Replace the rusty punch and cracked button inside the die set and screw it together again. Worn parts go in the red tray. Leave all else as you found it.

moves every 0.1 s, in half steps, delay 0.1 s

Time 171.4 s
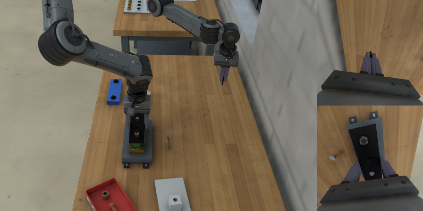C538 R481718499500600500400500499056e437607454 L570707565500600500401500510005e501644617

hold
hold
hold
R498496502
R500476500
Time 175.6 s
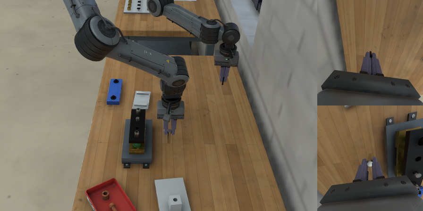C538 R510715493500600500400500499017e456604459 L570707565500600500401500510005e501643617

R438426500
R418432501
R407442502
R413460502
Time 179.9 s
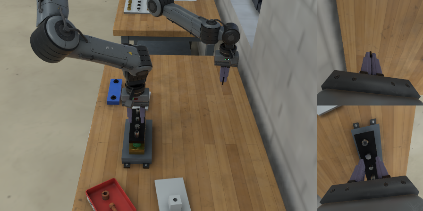C538 R479707498501600499400501499034e434602450 L570707564500600500401500510005e501644617

R460498609500500500540e531540535
R460502615500500502540
R462504615500500502540
R459506617502500500540
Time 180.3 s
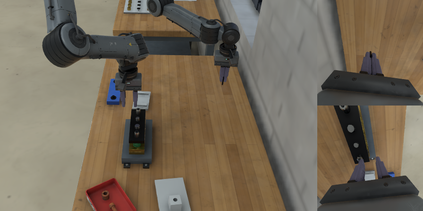C538 R472706520500600499400500499034e439611457 L570707565500600500401500510005e501644617

R458506615502500500535
R460506613
R462506615e529558597
R459506617e545546602
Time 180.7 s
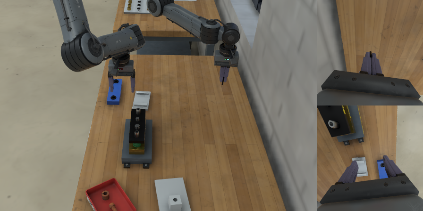C538 R461708549500600500400500499076e447628479 L570707564500600500401500510005e501644617

R460510611e541536604
R465518603e519534598
R468526585e493532580
R476536562e487522553
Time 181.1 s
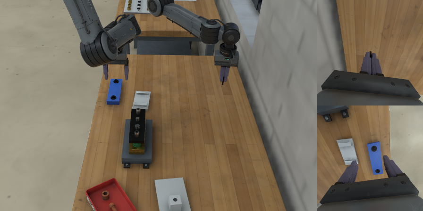C538 R453711573500600500400500499076e451635500 L570707565500600500401500510005e501644617

R484546541
R490554527
R495556516
R500552504
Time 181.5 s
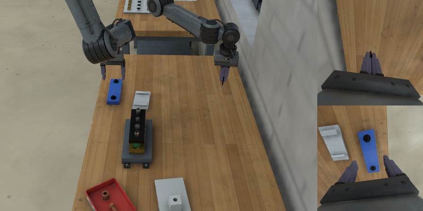C538 R450721582500600499400500499076e453636506 L570707565500600500401500510005e501644617

R502536498
R500516498
hold
hold
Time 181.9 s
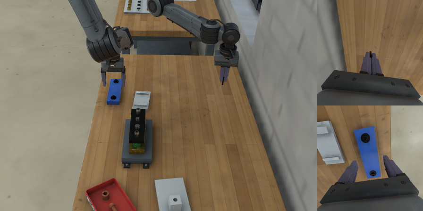C538 R450728582500600500400500499076e454636507 L570707565500600500401500510005e501644617

hold
R502514500
R502530500e490504501
R502536500e480508500
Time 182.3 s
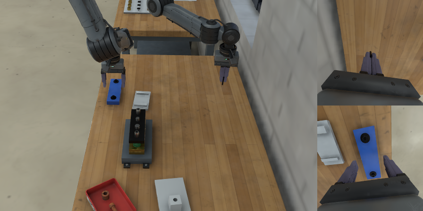C538 R450731582500600500400500499076e454636507 L570707565500600500401500510005e501644617

R500536500e482508502
R502534500e489506507
R500528500e491504505
R500516502e494502503
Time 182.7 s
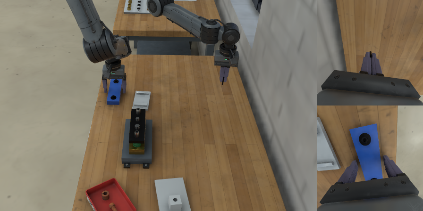C538 R450738582500600500400500499076e451638508 L570707565500600500401500510005e501644617

Re496500500
hold
R500498498500500500460
R500500500500500500460
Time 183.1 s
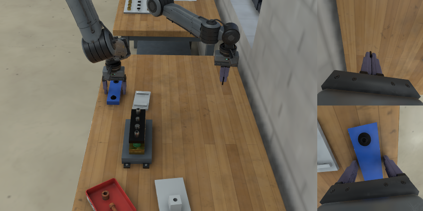C538 R450739582500600500400500499076e450638508 L570707565500600500401500510005e501643617

R500500500500500500460
R500500500500500500460
R500500500500500500460
R500500500500500500490
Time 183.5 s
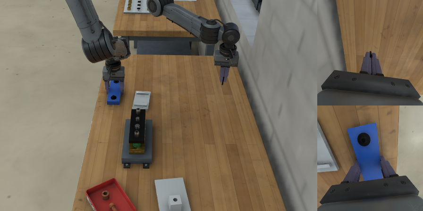C538 R450739582500600500400500499056e450638508 L570707565500600500401500510005e501643617

R500500500500500500490
R500500500500500500490
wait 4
R500478500
R500454500
R502438496
R505432486
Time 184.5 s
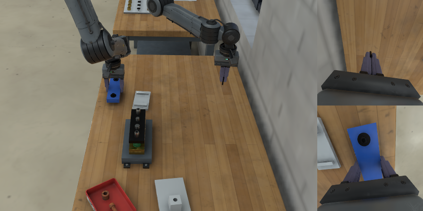C538 R450734582500600500400500499056e449638506 L570707565500600500401500510005e501644617

R510434473
R516440459e477496462
R523450440e482490452
R531458424e481486442
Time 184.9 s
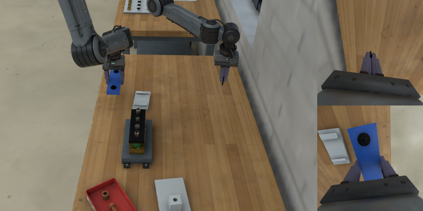C538 R453719575500600500400500499056e442637496 L570707565500600500401500510005e501643617

R532468415
R532474413
R532478413
R534478411
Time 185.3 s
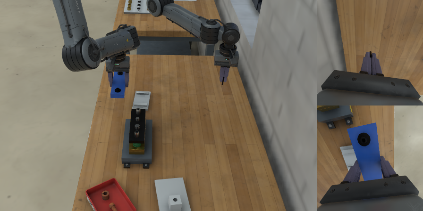C538 R460712556500600500400500499056e440631481 L570707565500600500401500510005e501643617

R534478413e498456432
R532478413e496454435
R532478411e489454439
R532478411
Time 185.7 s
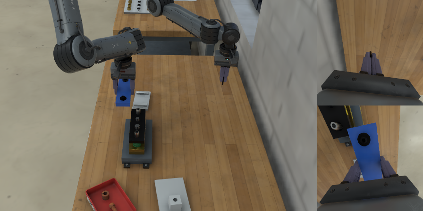C538 R467708536500600500400500499056e438621467 L570707565500600500401500510005e501644617

R534476411
R534478411
R534480411
R532484415
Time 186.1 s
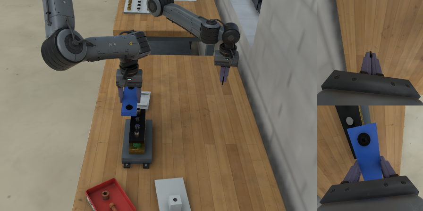C538 R475703516500600500400500499056e434611456 L570707565500600500401500510005e501644617

R529494424
R524504436
R514516459
R508522479e500498498
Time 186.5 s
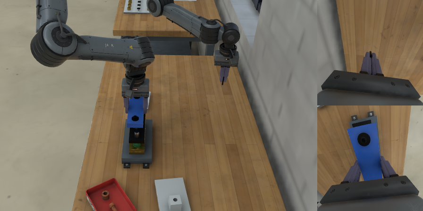C538 R480703501500600500400500499056e431607452 L570707565500600500401500510005e501644617

R503516492e502500500
Re500498500
hold
hold
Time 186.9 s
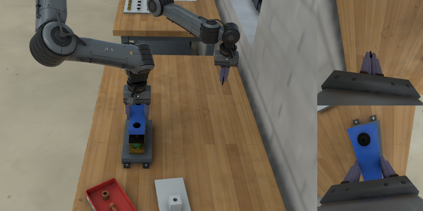C538 R481707499500600500400500499056e431606453 L570707565500600500401500510005e501643617

R498502500
R498508500
R498512500
R500512500
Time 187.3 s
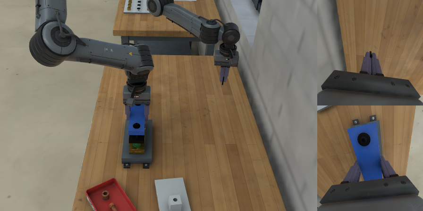C538 R481708499500600500400500499056e431607453 L570707565500600500401500510005e501643617

R500516500
R500520500
R500518500
R500512500
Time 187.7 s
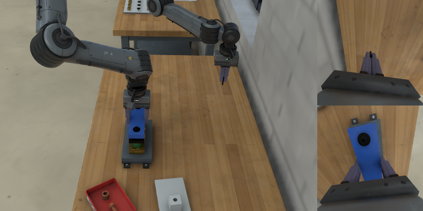C538 R481712499500600500400500500056e431609454 L570707565500600500401500510005e501643617

R500506500
hold
hold
R500496500
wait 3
R500500500500500500519
hold
R500500500
hold
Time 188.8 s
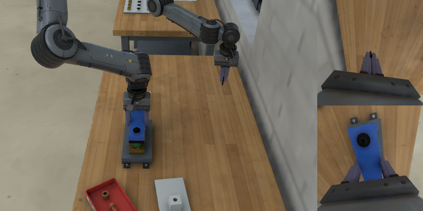C538 R481714499500600500400500499056e431609455 L570707565500600500401500510005e501643617

hold
hold
hold
hold
R500492500
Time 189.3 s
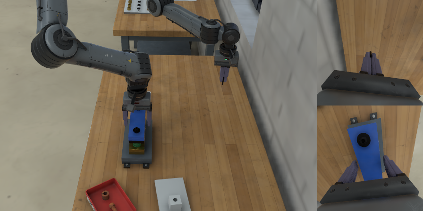C538 R481714499500600500400500499075e431609455 L570707565500600500401500510005e501643617

R500470498
R497454484500504500500
R492458453500512500500
R487472425500520500500
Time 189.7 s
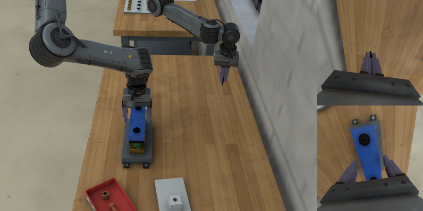C538 R481708498500600500400500501075e429607453 L570707565500600500401500510005e501643617

R485488404500524500500
R485500394500526500500
R483506394500528500500
R484506406500526500500
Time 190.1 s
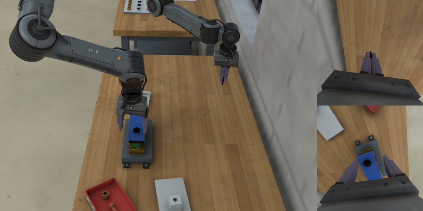C538 R477705475500600500402500521075e417598447 L570707565500600500401500510005e501643617

R488504429500520500500
R492504455500512500500
R498502482
hold
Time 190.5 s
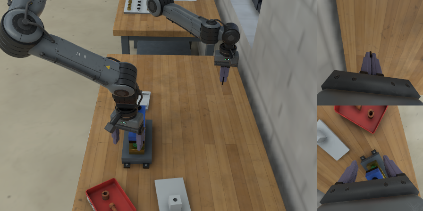C538 R475706462500600500406500533075e414596446 L570707564500600500401500510005e501643617

hold
hold
B500500498
B500500491
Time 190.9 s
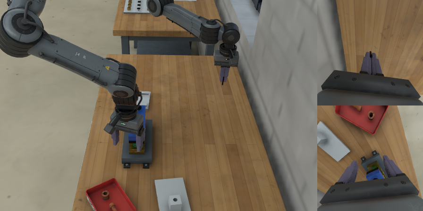C538 R475706462500600500406500533075e413596447 L570707564500600500401500510005e501643617

B500500479
B500500466
B500500454
B500500445
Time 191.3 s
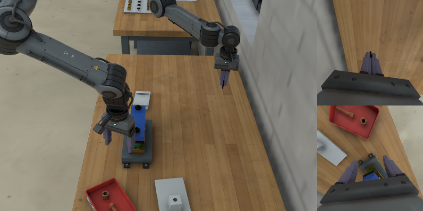C538 R464706460500600500409500542075e401596451 L568707553500600500402500520005e505643612

B500500437
B500500431
B500500427
B500500426
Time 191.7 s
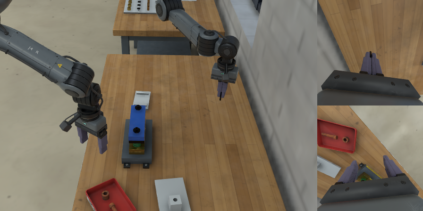C538 R440706461500600500420500560075e377596465 L561707530500600500408500540005e512643601

B500500426
B500500429
B500500434
B500500441
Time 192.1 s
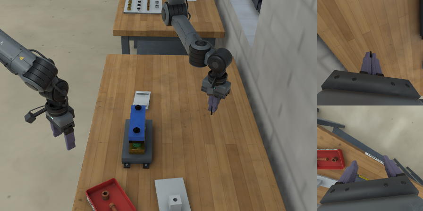C538 R415706468500600500435500576075e355596485 L549707508500600500419500559005e516643588

B500500449
B500500460
B500500472
B500500484
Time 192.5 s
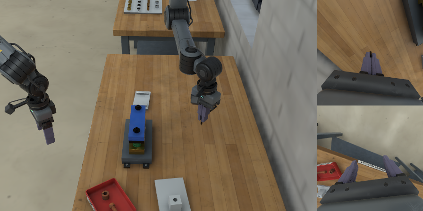C538 R402706474500600500446500584075e344596499 L540707497500600500427500569005e518643581

hold
hold
hold
hold
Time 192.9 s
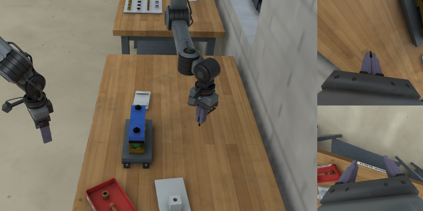C538 R401706474500600500446500584075e344596500 L539707496500600500428500569005e517643580

hold
L478494507500512500500
L452488514500526500500
L427482524500540500500
L411476529500548500500
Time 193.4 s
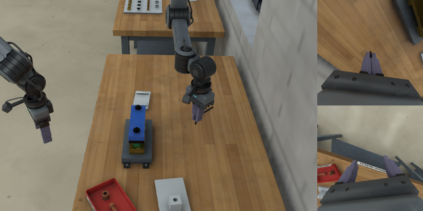C538 R401706474500600500446500584075e344596500 L532705498501600500438501579005e520643586

L400474534501552502500
L398474533501554502500
L396472532501556502500
L398474533501556502500
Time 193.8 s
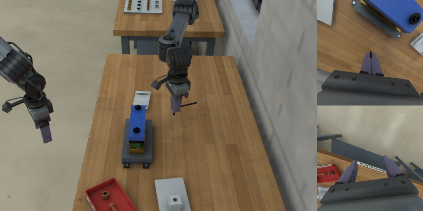C538 R401706474500600500446500584075e344596500 L510699506501600500474500597005e530641591

L402476533501552502500
L409480528500550500500
L423492521500542500500
L440506518501532502500
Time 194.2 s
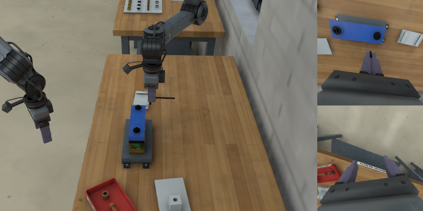C538 R401706474500600500446500584075e344596500 L489695513501600500514500599005e536641587

L462520511501520502500
L480530506498510501500
L491520501498504501500
hold
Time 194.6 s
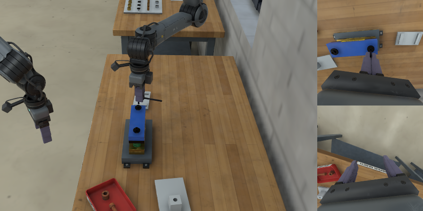C538 R401706474500600500446500584075e344596500 L482699515500600500527500596005e533641588

hold
hold
L503504501
L503506501499500498500
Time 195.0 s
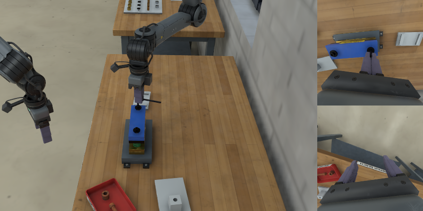C538 R401706474500600500446500584075e344596500 L482700515500600500527500596005e533641588

L503506501
L502504499
L500506500
L502508499
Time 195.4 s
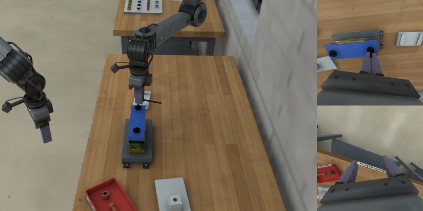C538 R401706474500600500446500584075e344596500 L482700515500600499527500596005e533641588

hold
hold
hold
hold
L501502497499548498500
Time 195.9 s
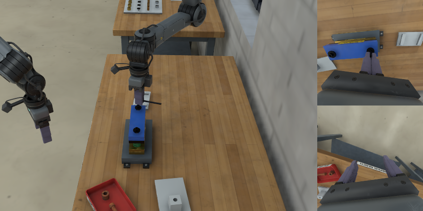C538 R401706474500600500446500584075e344596500 L482701515500600499527500596005e533641588

L499504496499598498500
L498504494500614500500
L497504495500616500500
L496504498499616498500
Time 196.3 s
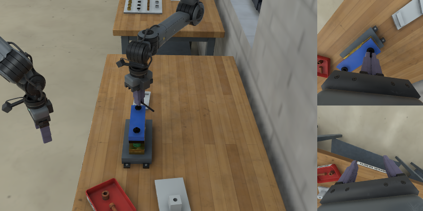C538 R401706474500600500446500584075e344596500 L481701514500600499588501548005e530641591

L496504498497608499540
L499504498500568500540
L500504500500524500540
L502504499499504498540
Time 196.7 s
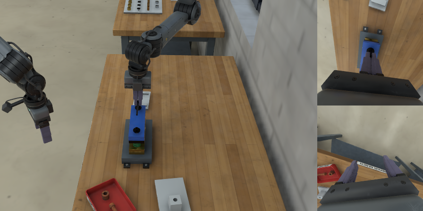C538 R401706474500600500446500584075e344596500 L481702514499600499600501498009e528641592

L502502499499500498540
L500498500500500500536
hold
hold
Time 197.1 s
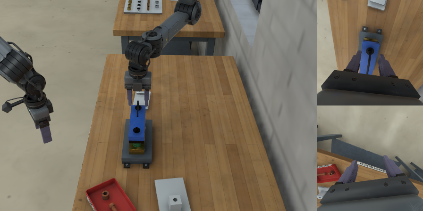C538 R401706474500600500446500584075e344596500 L481702514500600499600500498058e529641591

L496500493500498500534
L473500465500492500500
L446498440502486499500
L428496449502482499500
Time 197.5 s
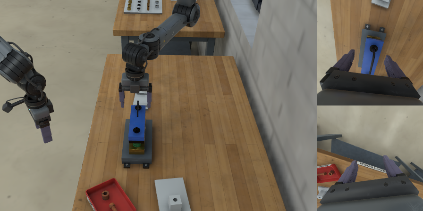C538 R401706474500600500446500584075e344596500 L475702507500600500600500504093e524643583

L424498483500480500500
L432502520500480500500
L445500543500482500500
L473500561500482500500
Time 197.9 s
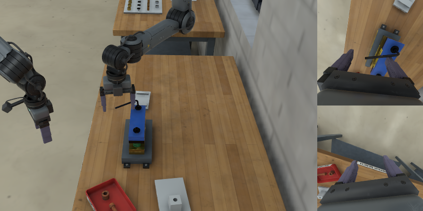C538 R401706474500600500446500584075e344596500 L462702508501600500599499517093e521644576

L508502567500480500500
L542502556501480502500
L564500532501482502500
L574500497500482500500
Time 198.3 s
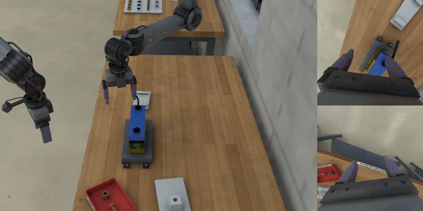C538 R401706474500600500446500584075e344596500 L467702520500600500594500533093e530642585

L574502466500480500500
L552502437500480500500
L521500419500482500500
L487498418499482498500
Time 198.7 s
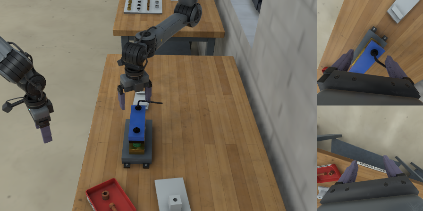C538 R401706474500600500446500584075e344596500 L479702508499600500589500546093e526643585

L458498432499480498500
L437500465500480500500
L428500496500482500500
L441500531500482500500
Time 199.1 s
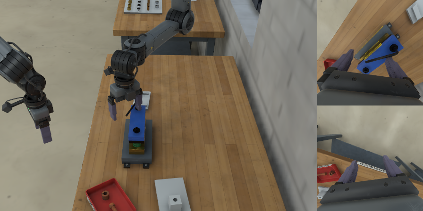C538 R401706474500600500446500584075e344596500 L466702500500600501581500559093e519644573

L465500556500482500500
L500500569500482500500
L533502565500480500500
L562502543500480500500
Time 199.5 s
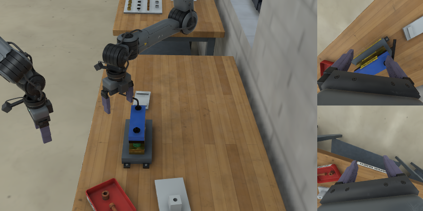C538 R401706474500600500446500584075e344596500 L465702513500600500571500570093e526643579

L577502516500482500500
L577500479500482500500
L566500447500480500500
L536500427500480500500
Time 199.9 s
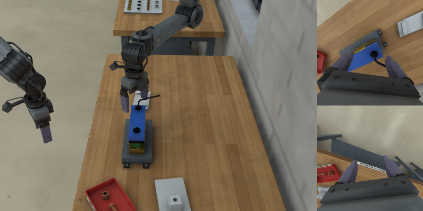C538 R401706474500600500446500584075e344596500 L481702510500600500560500580093e528642586

L504500421500482500500
L470500431499482498500
L447500451499482498500
L436500487500482500500
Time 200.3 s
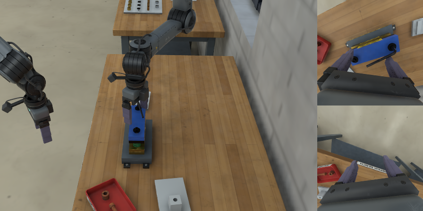C538 R401706474500600500446500584075e344596500 L477702495500600500548500588094e520644573

L436500523500480500500
L458500553500480500500
L487500568500482500500
L524502570500482500500
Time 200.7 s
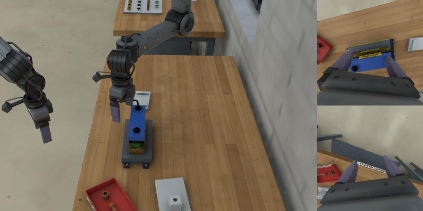C538 R401706474500600500446500584075e344596500 L468702505500600500534499594093e522644574

L554502558500480500500
L575502530501480502500
L582500497500482500500
L570500461500482500500
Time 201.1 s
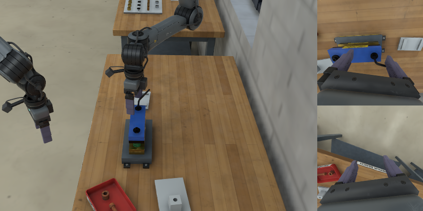C538 R401706474500600500446500584075e344596500 L482702511500600500520500598093e530642585

L551500436500482500500
L516500425500482500500
L485500429499480498500
L456500447499480498500
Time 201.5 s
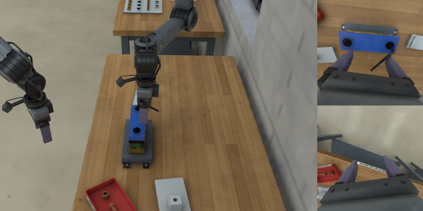C538 R401706474500600500446500584075e344596500 L487702497500600500505500600094e523643577

L437500477500482500500
L436500515500482500500
L448500546500480500500
L478500569500480500500
